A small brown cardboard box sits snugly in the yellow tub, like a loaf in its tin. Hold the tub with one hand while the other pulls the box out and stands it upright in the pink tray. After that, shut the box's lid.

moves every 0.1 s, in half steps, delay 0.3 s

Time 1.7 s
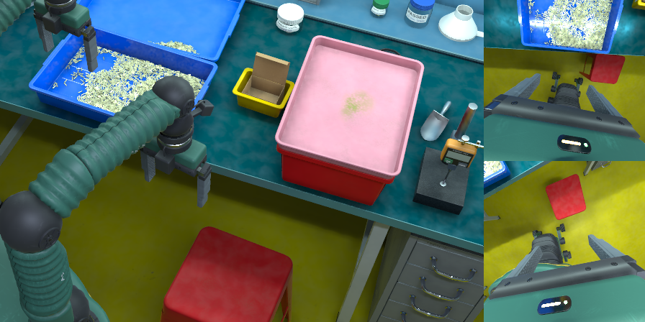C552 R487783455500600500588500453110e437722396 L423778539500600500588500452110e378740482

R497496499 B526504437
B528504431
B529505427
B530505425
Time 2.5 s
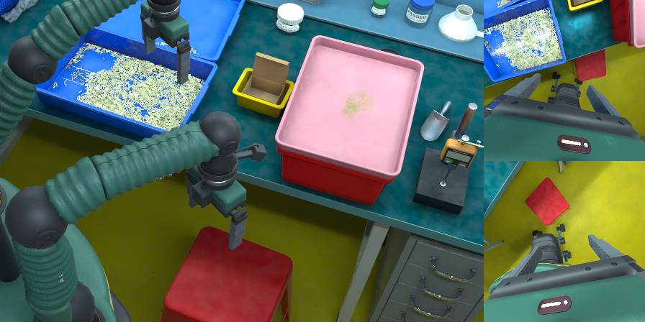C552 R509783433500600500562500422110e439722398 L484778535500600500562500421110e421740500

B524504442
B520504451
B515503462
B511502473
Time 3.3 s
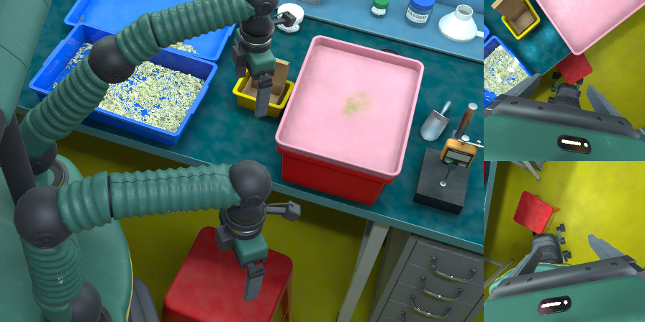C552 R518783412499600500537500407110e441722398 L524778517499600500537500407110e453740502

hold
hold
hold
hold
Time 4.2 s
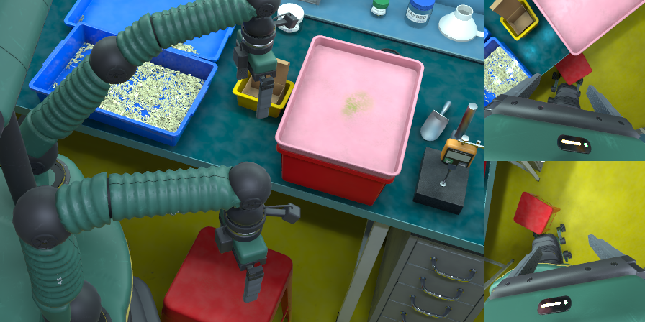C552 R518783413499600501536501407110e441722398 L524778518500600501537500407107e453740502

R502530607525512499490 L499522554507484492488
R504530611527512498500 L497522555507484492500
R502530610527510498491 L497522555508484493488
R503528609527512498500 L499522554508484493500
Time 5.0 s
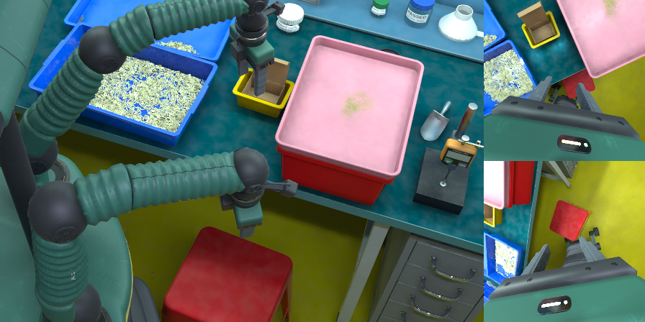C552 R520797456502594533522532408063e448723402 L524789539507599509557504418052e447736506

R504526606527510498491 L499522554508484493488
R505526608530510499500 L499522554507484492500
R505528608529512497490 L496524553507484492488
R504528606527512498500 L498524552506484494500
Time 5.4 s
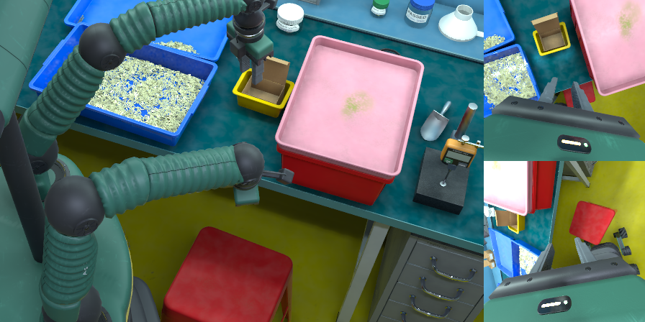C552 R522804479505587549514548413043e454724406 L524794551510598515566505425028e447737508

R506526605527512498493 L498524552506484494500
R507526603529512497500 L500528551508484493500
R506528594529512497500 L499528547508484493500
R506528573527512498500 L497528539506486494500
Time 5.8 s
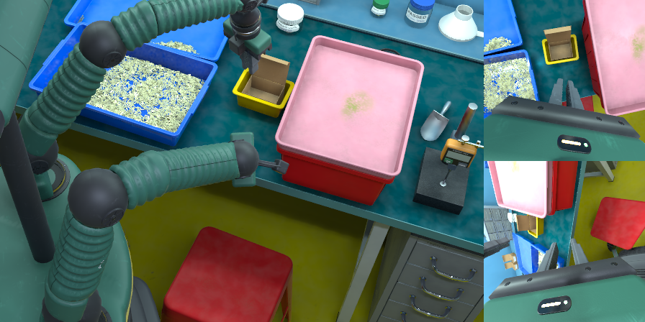C552 R523810502510576564508564423025e463727413 L524800563512597520575504434011e448738511

R506526559524512498500 L497526534506488494503
R507524547521510500500 L498524532506488494500
R504524539519508501500 L500520528504490495496
R505522536518508499500 L499520526505490497500
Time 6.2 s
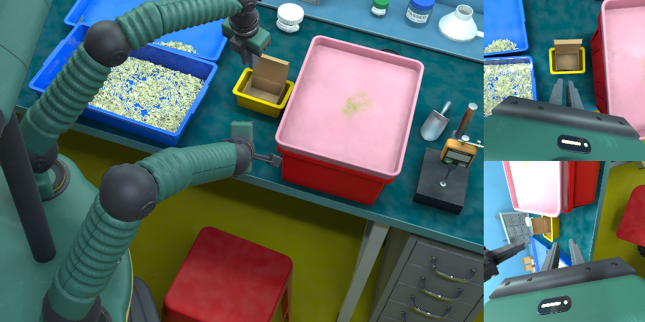C552 R524817520515565575503575434024e472731416 L524806572514596525582504442011e449739512

R505520536518508499500 L499520526505490497500
R507524547522510499500 L498524532506488494500
R510532557527512498500 L497530539506486494500
R512538560529514497500 L499534542506486494500
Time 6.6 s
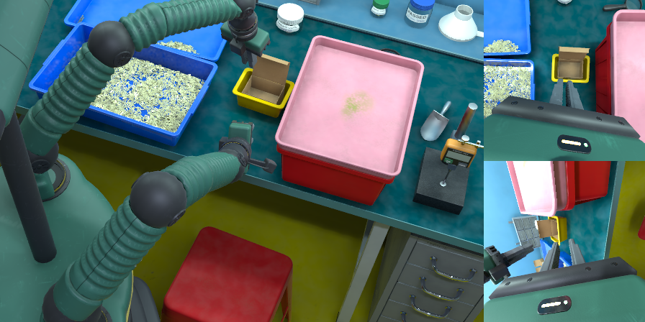C552 R525823529520554582498584445024e482737420 L524812579514594530586503449010e450741514

R512538560529514497500 L499532542506486494500
R511536558527514498500 L498524529506490494500
R508534553524514498500 L498512517504492495500
R506524538520510498500 L497504506
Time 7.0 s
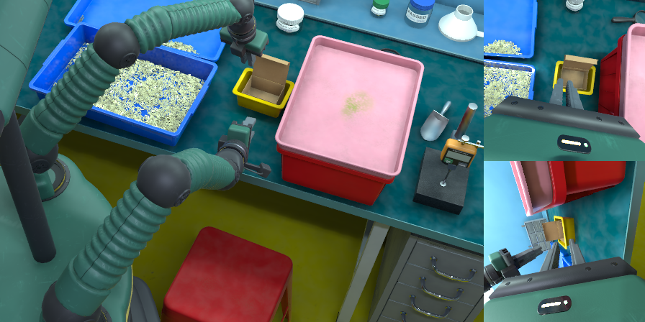C552 R527830541526539588494592461024e483745434 L524819587515593535591501458010e453744516

R502514524515506498500 L498498501
R502504511508504498500
hold
hold
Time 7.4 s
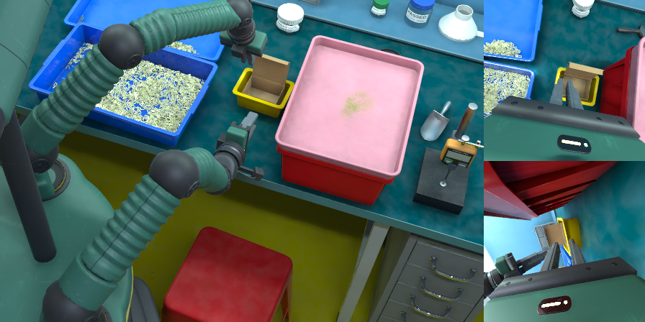C552 R528838553534525591492597477024e486759447 L524824592515591538593500464010e454746517

R499496498
hold
R499494498 L498496497
R498492497 L497494495
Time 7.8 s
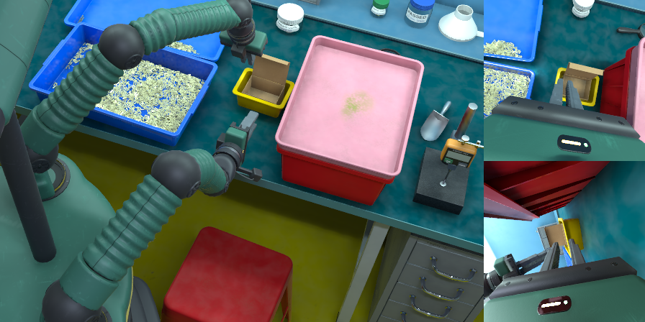C552 R529839554535521591493598480024e487761449 L524823592515591538593500464010e454746517

L499492494
hold
L499496498
hold
R500498500 L499498498
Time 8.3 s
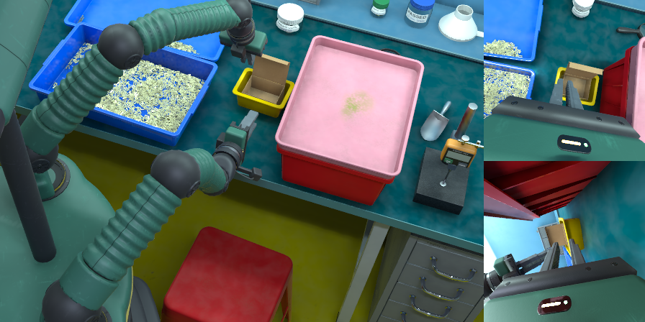C552 R529839554535521591493598480024e486761449 L524823592515591538593500464010e454746517

R505502509 L499500498
R511510523 L500504500
R519516540 L501510502
R524518553 L503514501
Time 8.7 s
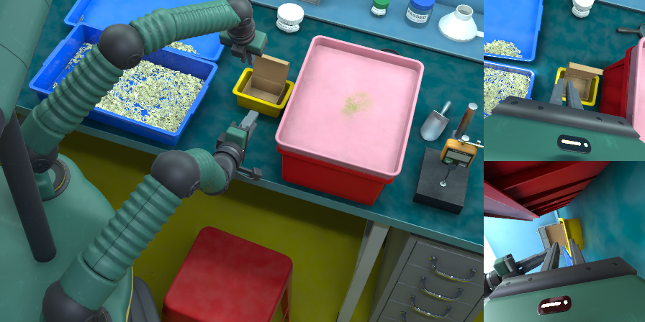C552 R529839555536521591493598480024e487762449 L524823592515591538593500464010e454746517

R526516557 L503518501
R521512552 L502518503
R516508544e510550513 L502520503
R512504532e511542507 L501524502
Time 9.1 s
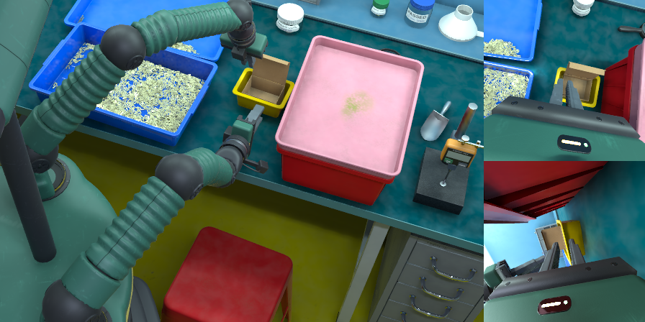C552 R534844566535521591493598480024e488772454 L525827593515591538593500464010e455747518

R509500520e509530504 L502534499
R505498513500500500476e506522503 L502542499
Re505514501 L500544500
R500498500 L499540498
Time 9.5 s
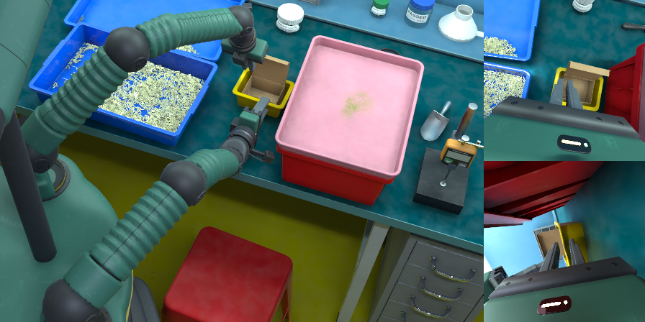C552 R537845574535521591492598480024e489779456 L525832594515591538593500464010e457749519

L498526497
L499510498
L499502498
hold
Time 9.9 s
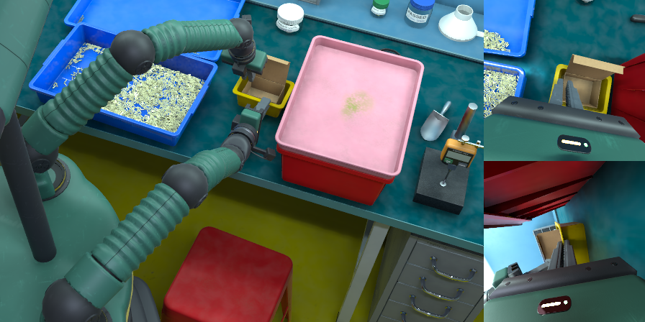C552 R538845576536521591493598481004e490782457 L526842594515591538593500464010e459752520

hold
R499500498
L499498498
R499500498498500501500 L501500497
L501502497
L501502497
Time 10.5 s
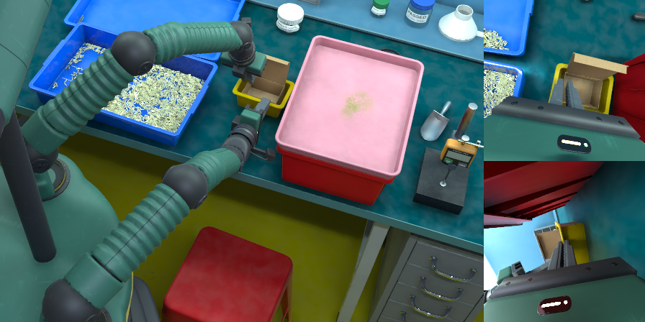C552 R538846575536520591493598481004e490782457 L526843594515591538593500464010e460753520

L499504498
L497506499
L497506499
L499508498
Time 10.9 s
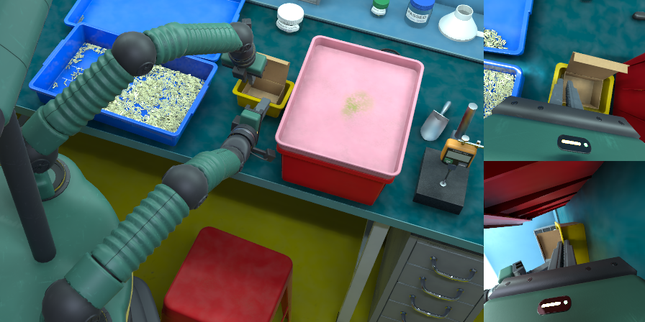C552 R538846575536520591493598481004e490782457 L526844594515591538593500464010e460753520

L499510498
L499510498
L499508498
L501510497
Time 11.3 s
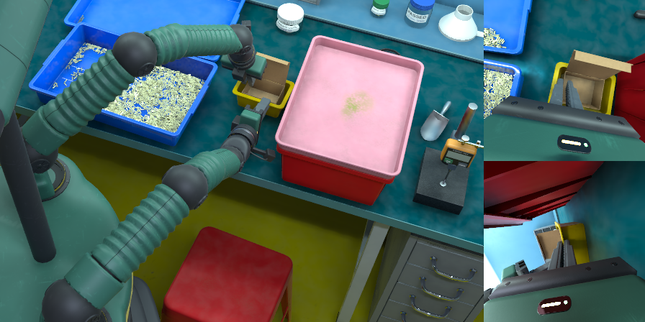C552 R538846575536520591493598481004e490782457 L526846594515591538593500464009e461754520

L501508497
hold
hold
L499496498500500500491
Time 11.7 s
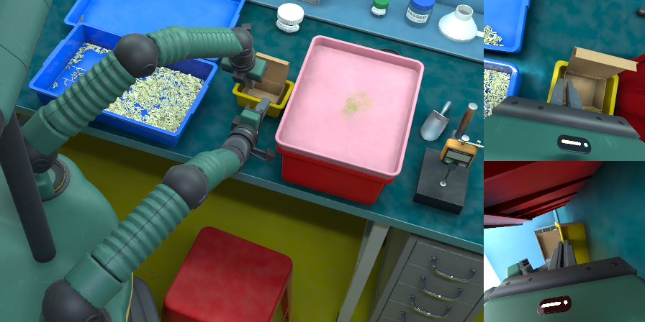C552 R538846575536520591493598481004e490782457 L526849594515591538593500464010e461755521

hold
hold
hold
hold
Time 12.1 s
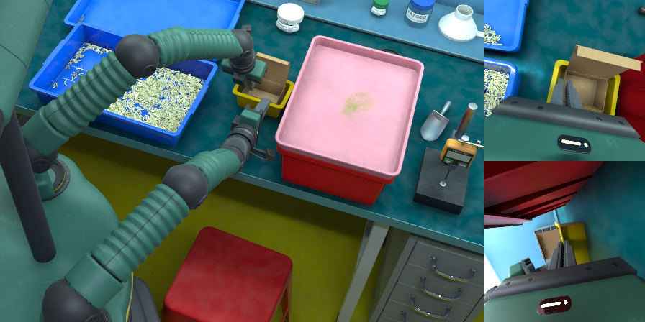C552 R538846575536520591493598481004e490782457 L526849594515591538593500464003e461755521

hold
L499490498
L499480498
L499462498
L499446498
L499432498
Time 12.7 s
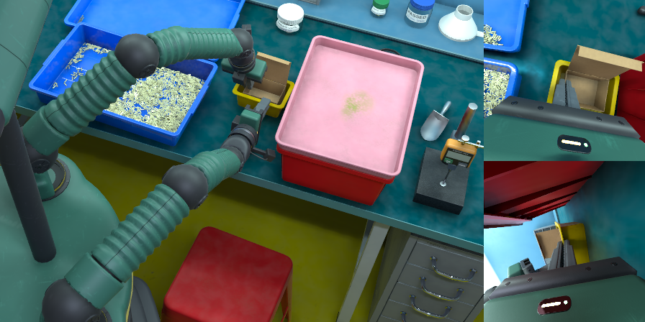C552 R538846575536520591493598481004e490782457 L526847594515591538593500464002e461754520

L500430500
L499442498
L499458498
L499476498
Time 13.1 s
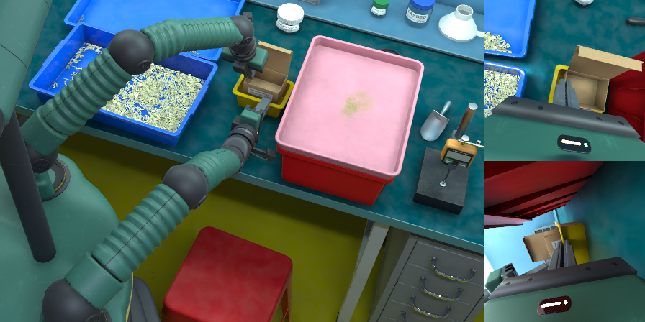C552 R538846575536520591493598481004e490782457 L526834594515591538593500464002e458750519

hold
hold
hold
hold
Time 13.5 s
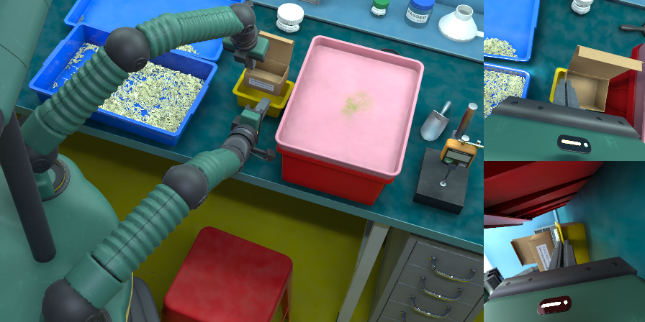C552 R538846575536520591493598481004e490782457 L526829594515591538593500464002e457749519

L501482497
R498500497498500501521 L501464497
L499438498
L497416499
R499492498 L498398497500498500500
R498492497 L499396494
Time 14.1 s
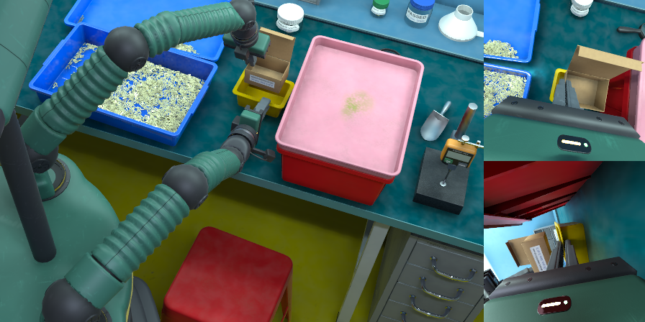C552 R538846575536520591493598481015e490782457 L526825594515591538593500464002e457749519

R496492489 L504408484501496502500
R492492479 L511426468
R488490463 L522452443
R482486450 L530476420500498500500
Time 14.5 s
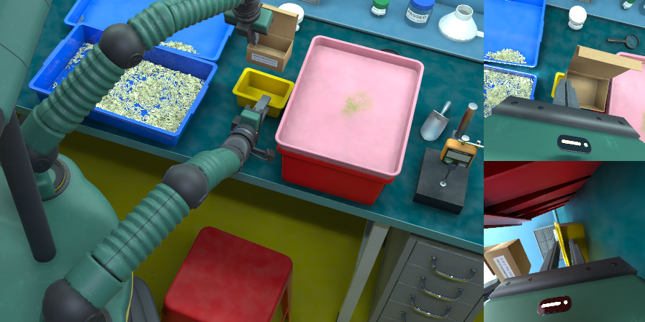C552 R537846575536521591492598481025e490781456 L527802593514591538594500465002e455747519

R478480439 L533490406
R477476432500500500540 L535498401500498500500
R486470432500500500540 L537500400500498500500
R496464438500500500540 L539500401500498500500
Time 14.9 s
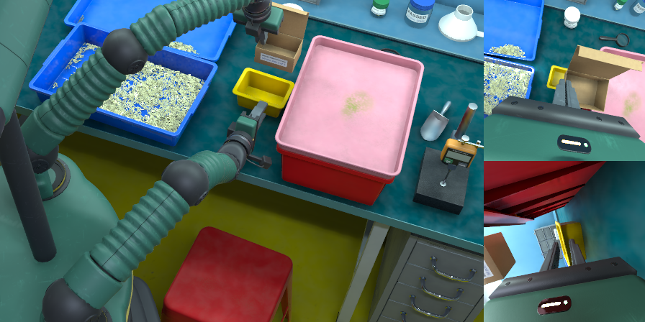C552 R534843565536521591493598481025e490772452 L533796578513591538594500466002e457746512

R508464454500500500540 L539500401500498500500
R509470472500500500540 L537502400500498500500
R506482487500500500537 L538502402500498500500
L537502404499498498500
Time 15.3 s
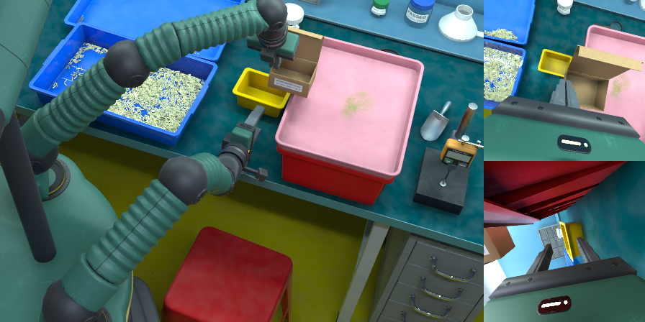C552 R533837552536521591492598480073e490761445 L541796557513591539595500468002e460746502

L531512415
L524522430498498501500
L514536457
R499498498 L507550480
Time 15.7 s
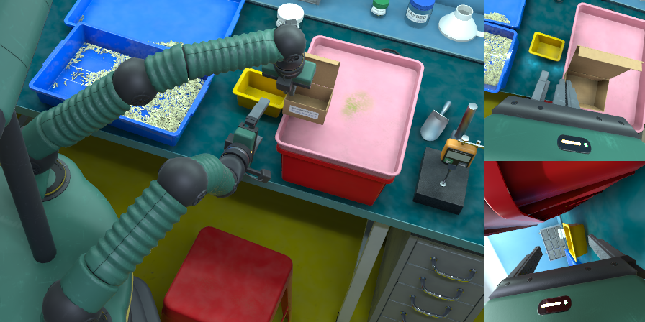C552 R534835551536521591492598480110e490759444 L548797539513591539595500469002e464749496

L500548493
L498538497
L496522498
L497510499
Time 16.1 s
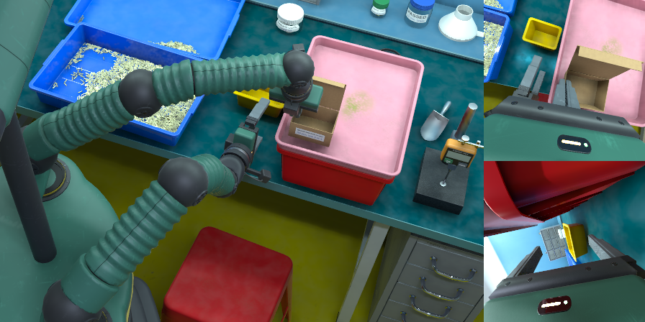C552 R534835551536521591492598480110e490759444 L552808531511591539596501470002e467752492

hold
L497498499500500500512
hold
hold
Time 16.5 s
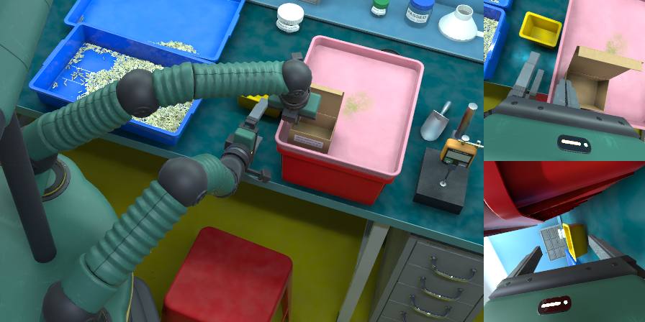C552 R534835551536521591492598480110e490759444 L551811531512591539595500470002e466751491

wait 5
L497498499
hold
hold
hold
L496490498
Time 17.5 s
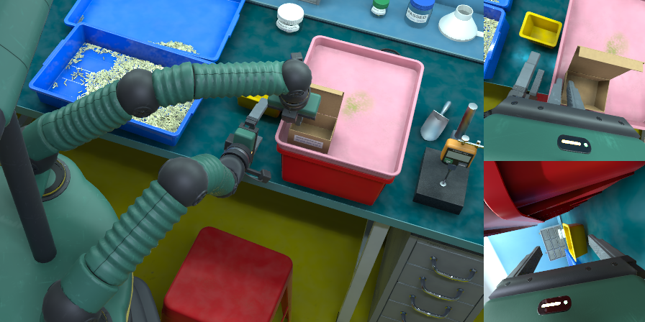C552 R534835551536521591492598480110e490759444 L551812531512591539595500470014e466751491

L496480498
L492466502497500495500
L485458506492502491500
L472454512485502486500
L465456520477504481500
L472460535474504478500
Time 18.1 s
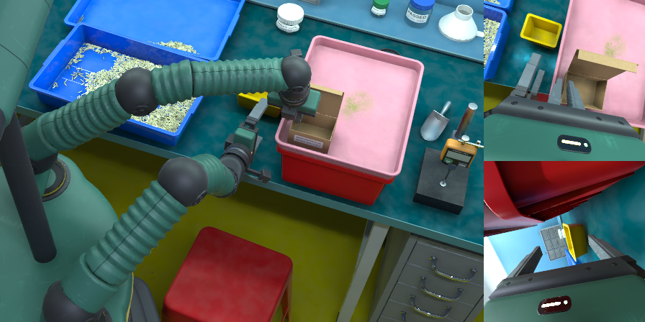C552 R534835551536521591492598480110e490759444 L551808531513592538595499470014e465750491

L485464546473504477500
L505472557473504477500
L523478559474504478500
L543484542480504482500
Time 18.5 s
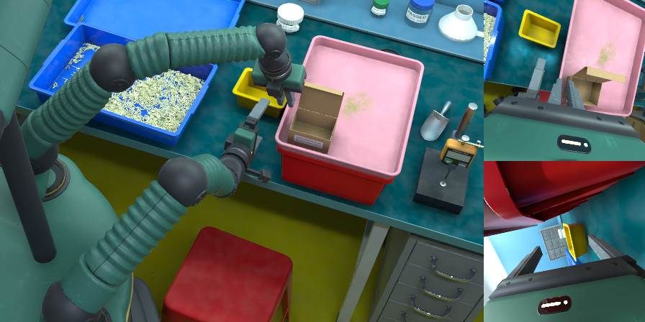C552 R534835551536521591492598480110e490759444 L545799538528594521593479469014e451737500

L558488517484502484500
L556490486489502490500
L546492464494502494500
L526496445
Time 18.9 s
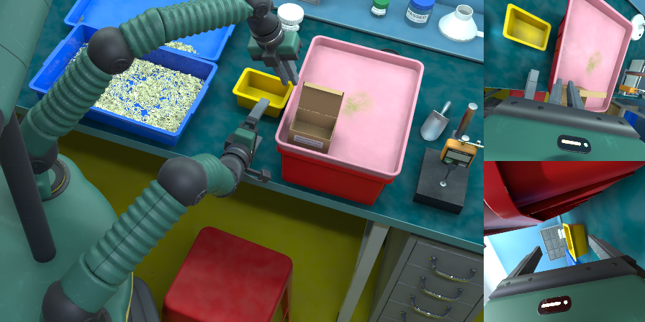C552 R534835551536521591492598480110e490759444 L550795548541591506588462472014e452741509

L509500437
L498506437
L495514443
L492522451
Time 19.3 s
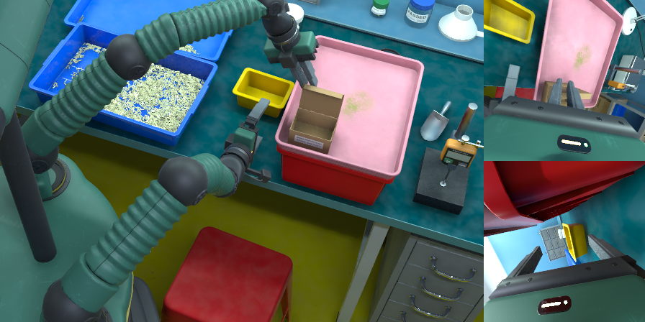C552 R534835551536521591492598480110e490759444 L560794542545589500586457473014e458746510

L494528457
L494528466
L497528474
L495524484
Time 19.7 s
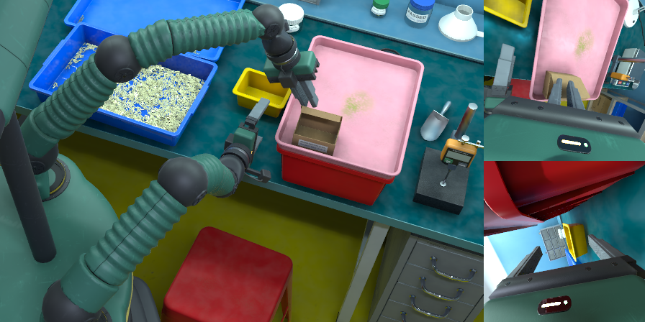C552 R534835551536521591492598480110e490759444 L559799529545589501586457473014e454740502

L497518490
L497510495
L498506497
L498504497
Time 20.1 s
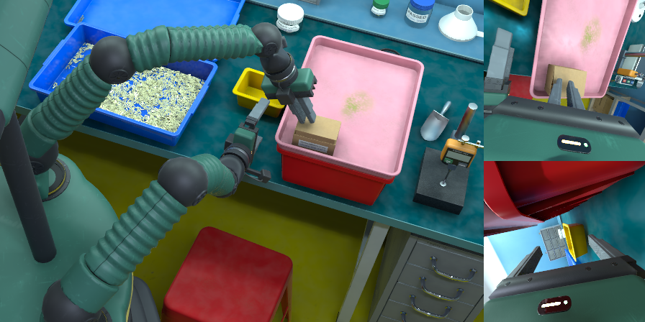C552 R534835551536521591492598480110e490759444 L559805525545589501586457473014e453739501

L498504497
L498504497500500500500
hold
hold
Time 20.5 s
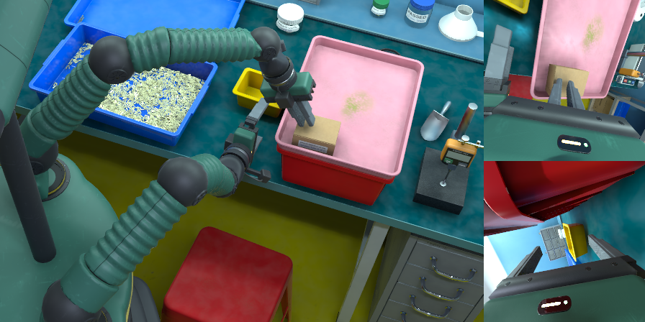C552 R534835551536521591492598480110e490759444 L558806524546589501586456473014e453739501

L498494497
L495480496500500500529
L485460495500500500500
L467442491500500500540
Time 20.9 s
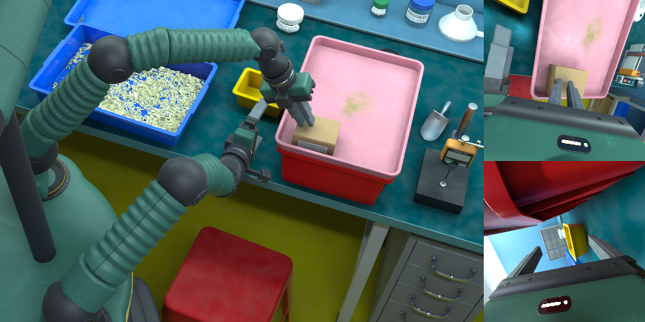C552 R534835551536521591492598480110e490759444 L558806524546589501586456473013e452739501

L452434489500500500540
L444436487500500500540
L452450489500500500540
L466464490501500502530
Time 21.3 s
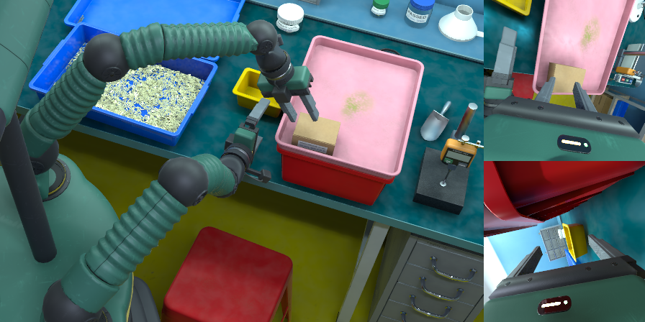C552 R534835551536521591492598480110e490759444 L554798523546589501586456473058e446734499

L483480494
hold
hold
hold
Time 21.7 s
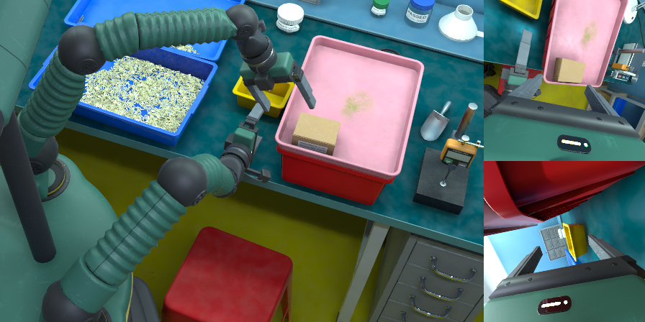C552 R534835551536521591492598480110e490759444 L545788521546589501586456473110e439730497

hold
hold
hold
hold
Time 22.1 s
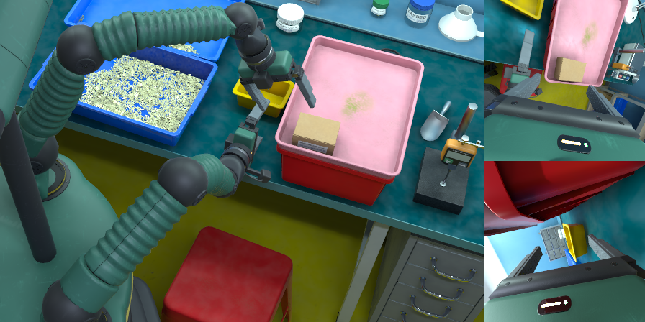C552 R534835551536521591492598480110e490759444 L545788521545589501586456473110e439730497

hold
hold
hold
hold
